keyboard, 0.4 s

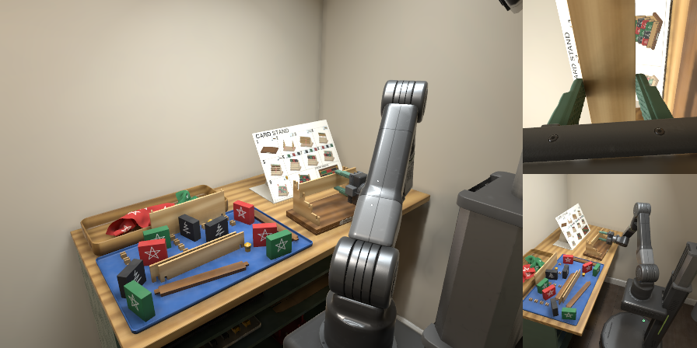R 278 492 1175, -55 0 84, 0 100 0, 54. Base. Camera 618, -1 36 93, 100 2 0

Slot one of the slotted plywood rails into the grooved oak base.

> f11 x10
